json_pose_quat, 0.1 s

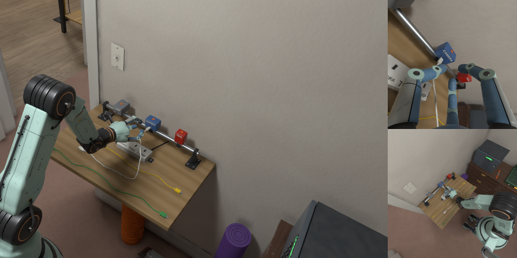R 575 2 166, 94 -18 -29, -1 -86 51, 28, tips 0 -22 147, 19 11 146, -19 11 146. Base. Camera -295 -591 1150, 69 27 -67, 49 -85 16
{"arm": {"position": [0.575, 0.002, 0.166], "rotation": [0.219, 0.789, 0.149, 0.554], "gripper": 0.028, "thumb": [0.000, -0.022, 0.147], "index": [0.019, 0.011, 0.146], "middle": [-0.019, 0.011, 0.146]}, "base": [0.000, 0.000, 0.000]}

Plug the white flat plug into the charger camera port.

{"arm": {"position": [0.571, 0.006, 0.167], "rotation": [0.202, 0.798, 0.146, 0.548], "gripper": 0.037, "thumb": [0.000, -0.028, 0.147], "index": [0.025, 0.014, 0.146], "middle": [-0.024, 0.014, 0.146]}}
